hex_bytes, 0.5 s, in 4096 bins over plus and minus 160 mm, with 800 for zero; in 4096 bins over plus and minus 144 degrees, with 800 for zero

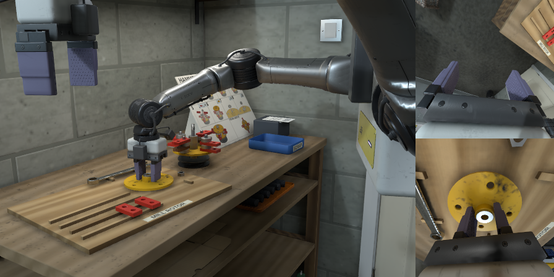R -167 367 1113, 0 100 0, 93 0 -37, 35. L -187 53 552, 0 100 0, 21 0 98, 94. Base. Camera 404, 0 23 97, 100 1 0

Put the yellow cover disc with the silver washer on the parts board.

8047FB860800800800799800800800800800800000800800800
